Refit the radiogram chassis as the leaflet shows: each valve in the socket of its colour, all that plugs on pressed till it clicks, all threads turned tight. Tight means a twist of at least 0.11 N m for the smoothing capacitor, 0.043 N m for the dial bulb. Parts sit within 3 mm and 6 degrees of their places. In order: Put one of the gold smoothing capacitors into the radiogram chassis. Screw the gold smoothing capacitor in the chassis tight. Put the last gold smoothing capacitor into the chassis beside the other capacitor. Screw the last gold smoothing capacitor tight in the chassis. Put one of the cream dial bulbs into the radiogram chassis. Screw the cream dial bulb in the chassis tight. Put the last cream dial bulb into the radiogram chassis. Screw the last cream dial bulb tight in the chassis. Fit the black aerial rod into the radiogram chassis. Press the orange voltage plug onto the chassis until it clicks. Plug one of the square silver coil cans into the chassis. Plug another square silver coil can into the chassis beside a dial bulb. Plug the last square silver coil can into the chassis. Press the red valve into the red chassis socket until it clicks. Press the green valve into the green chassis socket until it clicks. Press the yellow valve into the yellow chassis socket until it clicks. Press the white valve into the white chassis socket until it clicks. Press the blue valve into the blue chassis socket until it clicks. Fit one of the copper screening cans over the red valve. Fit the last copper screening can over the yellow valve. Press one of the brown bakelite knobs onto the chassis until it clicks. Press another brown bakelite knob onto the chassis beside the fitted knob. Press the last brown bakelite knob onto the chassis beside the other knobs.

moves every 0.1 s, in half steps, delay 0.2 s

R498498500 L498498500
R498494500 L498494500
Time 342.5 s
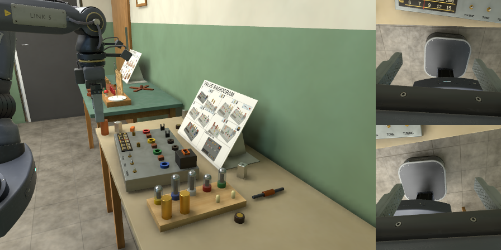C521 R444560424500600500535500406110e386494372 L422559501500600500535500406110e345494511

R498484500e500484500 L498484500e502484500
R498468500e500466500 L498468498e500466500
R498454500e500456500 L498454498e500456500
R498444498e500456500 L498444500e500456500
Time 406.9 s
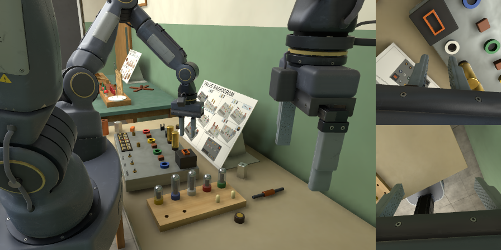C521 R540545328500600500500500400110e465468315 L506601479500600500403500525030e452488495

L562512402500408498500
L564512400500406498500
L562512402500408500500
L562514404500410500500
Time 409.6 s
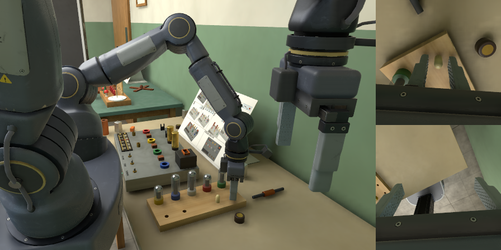C521 R540545328500600500500500400110e464468315 L540628428499600500483500401030e498510456

hold
hold
hold
hold
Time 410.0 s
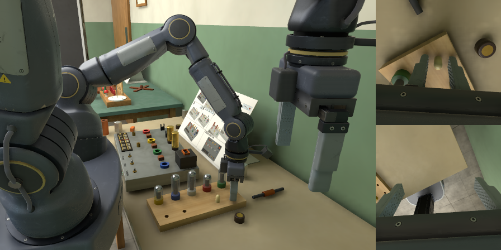C521 R540545328500600500500500400110e464468315 L540628428499600500483499401030e498510457

hold
hold
hold
L496470502
L494438506500494498500
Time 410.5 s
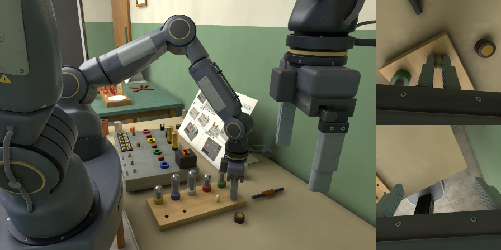C521 R540545328500600500500500400110e464468315 L540628428499600500483499401012e498510457

L480408520500474498500
L464402538500452500500
L450412558500432502500
L438432570500416502500
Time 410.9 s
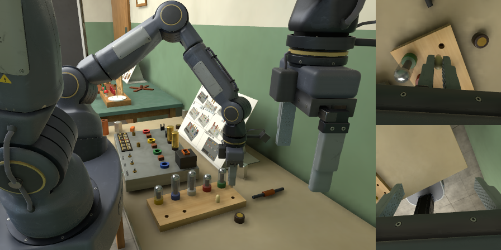C521 R540545328500600500500500400110e464468315 L538615431501600500495500400012e492501458

L432460574500408502500
L432476574500406502500
L432484576500406502500
L432484576502406500500
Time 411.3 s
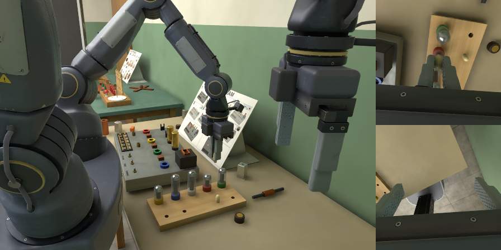C521 R540545328500600500500500400110e464468315 L525602445500600500554500416012e478486463

L432486576502406500500
L432490574500406500500
L432494574500406500500
L432498574500408500500
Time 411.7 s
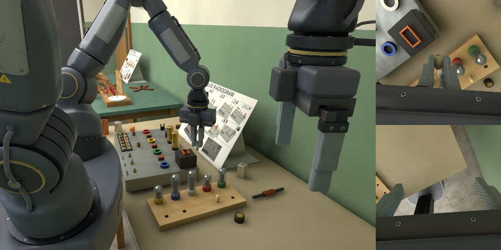C521 R540545328500600500500500400110e465468315 L511599461500600500595500469012e467478464

L430500576500406502500e466488516
L432504574500408502500e472494518
L434506574502408500500e476496516
L432508574502406500500
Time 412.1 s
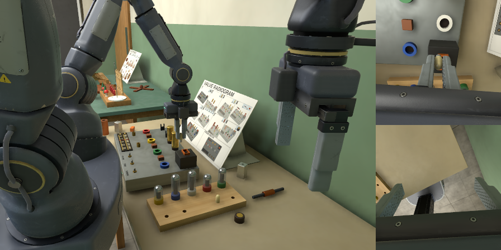C521 R540545328500600500500500400110e465468315 L499599475500600499596500529012e458474467

L434506574500408500500
L434508574500408502500
L432508574502406502500
L432508574502406500500
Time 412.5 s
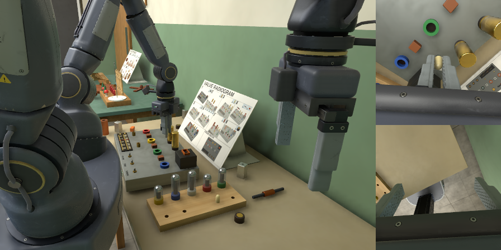C521 R540545328500600500500500400110e465468315 L483601492500600499549501587012e453473471

L432508574502406500500
L430508576500406500500
L434508574500408500500
L434508574502408500500
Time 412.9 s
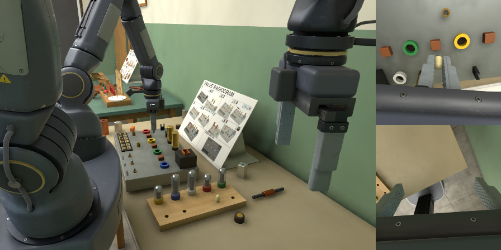C521 R540545328500600500500500400110e465468315 L469603508500600500482500598012e452474476

L432508572502408500500
L434508572500410500500e504526536
L434510572500410500500e508532542
L438518568500416502500e512538544
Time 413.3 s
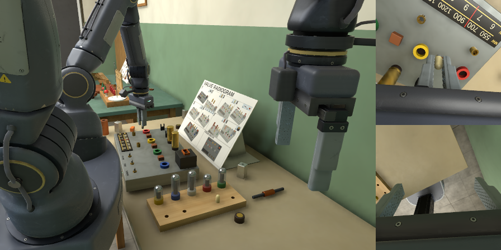C521 R540545328500600500500500400110e465468315 L457605521500600500430500571012e453478482

L456532546502442502500e514540542
L476540522502470500500
L490528506502488500500
hold
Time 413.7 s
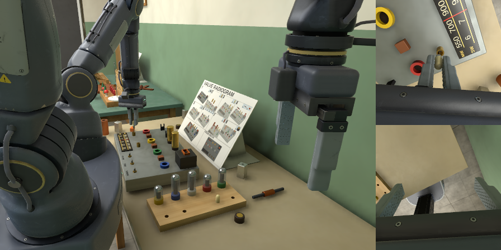C521 R540545328500600500500500400110e465468315 L445610535499600500402500519012e455486491

hold
hold
hold
hold
hold
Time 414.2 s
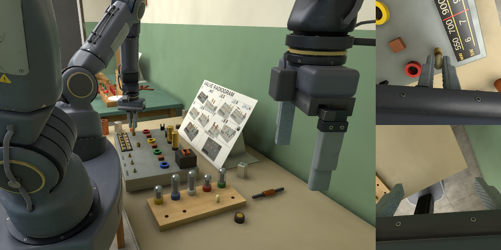C521 R540545328500600500500500400110e465468315 L444613536500600500401500516012e455489494

L500498498
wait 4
L500502498
L500504498
L498506500
L498508500
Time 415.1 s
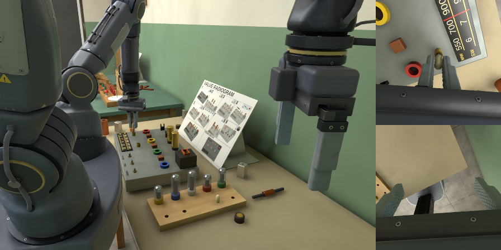C521 R540545328500600500500500400110e465468315 L445613536500600500401500516012e456489494

L498508500
L500508498
L500508498
L498510498
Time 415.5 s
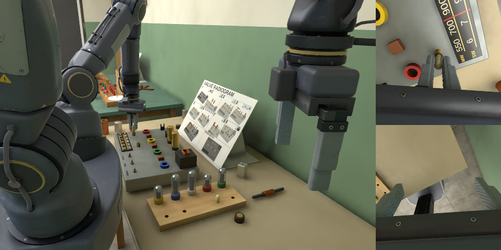C521 R540545328500600500500500400110e465468315 L445615536499600500401499516012e456490495

L500510498
L498498498
hold
hold
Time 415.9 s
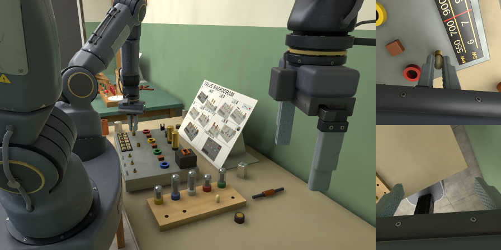C521 R540545328500600500500500400110e465468316 L445616536500600501401500516012e456491496

hold
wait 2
L500500498498548500500
L500500498498594500500
L500502498500616498500
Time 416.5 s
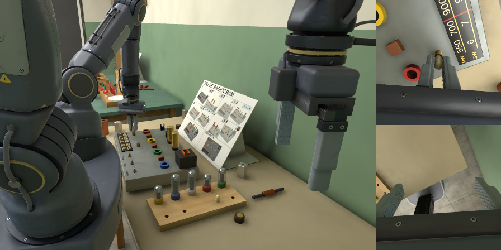C521 R540545328500600500500500400110e465468315 L445616536500600500401500516012e456491496

L498502498500618498500
L498502498498618500500
L498500498498618500500
L500500498500618500500
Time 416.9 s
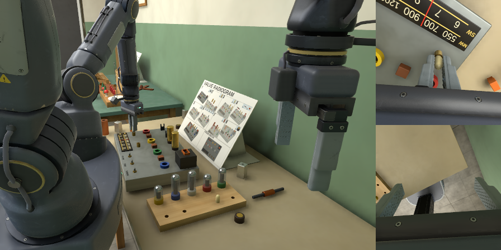C521 R540545328500600500500500400110e465468315 L445616536500600500439500579012e449489498

L500500498500616500500
L500500498500620500500e458500512
L498500498498618500500
L498500498498618498500
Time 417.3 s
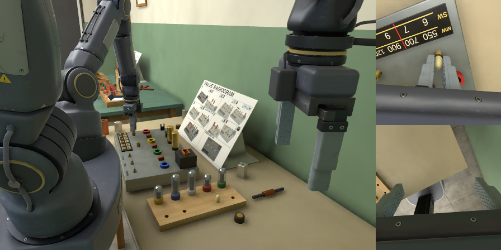C521 R540545328500600500500500400110e465468316 L445616536500600500509500600012e442488499

L498500500500618500500
L500500500500616500500
L500500500500616500500
L500500500500618498500
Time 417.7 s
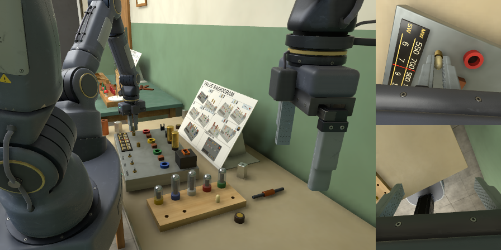C521 R540545328500600500500500400110e465468316 L445616536500600500587500549012e434488501

L500500500500616498500
L500500500500618500500
L500500500500616500500
L500500498500618498500
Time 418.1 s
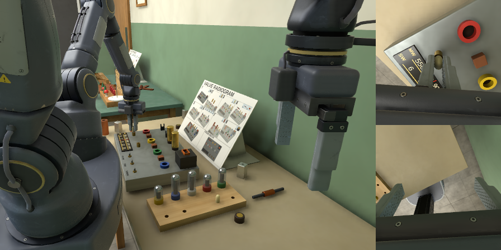C521 R540545328500600500500500400110e465468316 L445616536500600500594500466012e427489503

L500500498500616498500e462510508
L500500498500616500500
L500500498500616500500
L500500498500616498500
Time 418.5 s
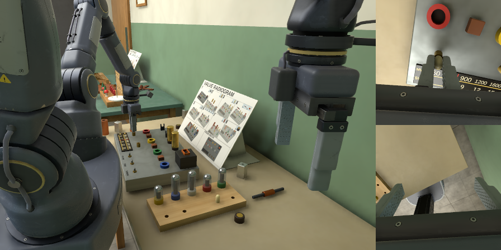C521 R540545328500600500500500400110e465468316 L445616536500600500537500407012e421490504

L500500498500618498500
L500500498500618500500
L500500498500618500500
L500500498498618498500
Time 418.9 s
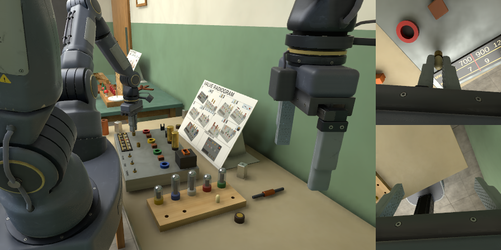C521 R540545328500600500500500400110e465468316 L445616536500600500455500411012e415492505

L500500498498618498500e462520508
L500500498500618500500
L500500498500610500500
L500500498500568498500
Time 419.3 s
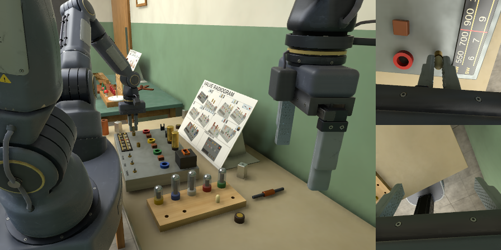C521 R540545328500600500500500400110e465468316 L445616536500600500403500476012e408495506

hold
L500500498500504500500
hold
L500500498500500500510
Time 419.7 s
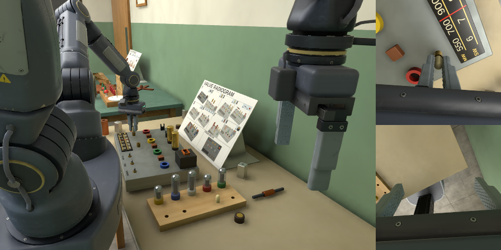C521 R540545328500600500500500400110e465468316 L445616536500600500404500528012e404497507

L500500498500498500509
hold
hold
L496498500500498500500
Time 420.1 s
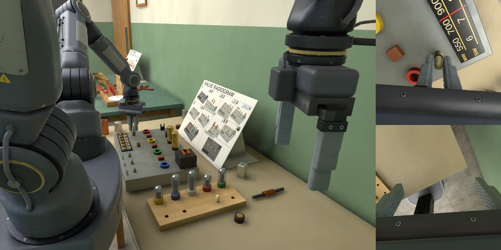C521 R540545328500600500500500400110e465468316 L445616536500600500404500528014e405497507

L496498498500484500500
L498498498500464500500
L500498498500430498500
L498498498500398498500e520490496
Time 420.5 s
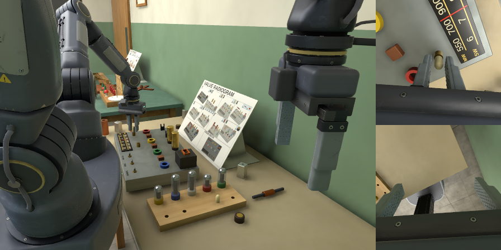C521 R540545328500600500500500400110e465468316 L445617536499600500404499526021e405497507

L498498498500380500500
L498498498500376500500
L500498500500376500500
L498498498500378500500
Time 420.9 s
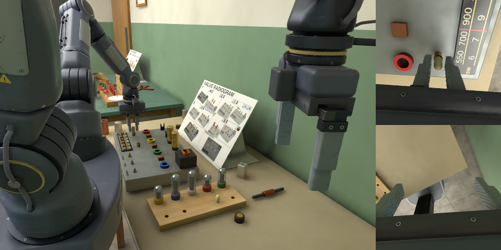C521 R540545328500600500500500400110e465468316 L445617536500600500409500459021e409495506

L498498498500378502500
L498498498500376500500e528490496
L500498500500378500500
L498500498500376500500
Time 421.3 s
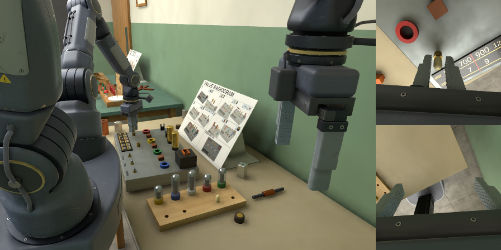C521 R540545328500600500500500400110e465468316 L445617536500600500475500403021e417492505

L498500498500378500500
L498498498500378500500
L498498500500376500500
L498498498500378500500
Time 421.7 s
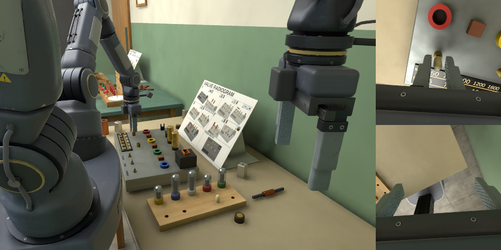C521 R540545328500600500500500400110e465468316 L445617536500600500560500420021e423490504

L498498498500378500500e528496494
L500498498500378500500
L498498500500378500500
L498498498500378500500
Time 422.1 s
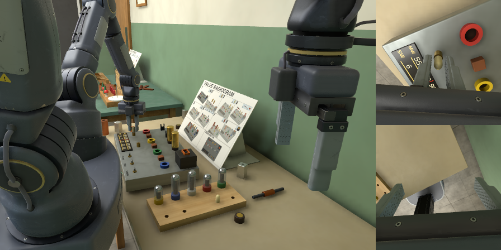C521 R540545328500600500500500400110e465468316 L445617536500600500600500497021e430489502

L498500498500378500500
L498500498500378500500
L498498500500378500500
L500498498500380500500e532502492
